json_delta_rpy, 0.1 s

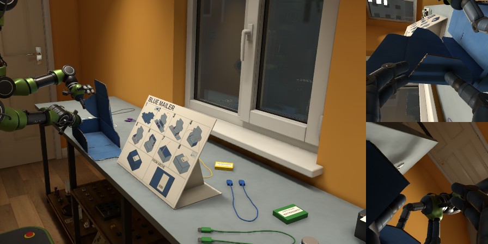R 387 113 108, 23 97 -7, -79 23 57, 68, tips 0 -41 146, 12 44 146, -12 44 147. L 493 114 174, 20 -97 -15, -3 14 -99, 53, tips 0 36 146, 12 -34 146, -12 -34 146. Base. Camera -60 -1471 533, 56 78 -28, 82 -57 2

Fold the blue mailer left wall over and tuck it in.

{"right": {"grip": 0.83}, "left": {"position": {"x": 6.4, "y": -9.8, "z": 1.9}, "rotation": {"roll": 0.0, "pitch": 0.1, "yaw": 2.4}}}
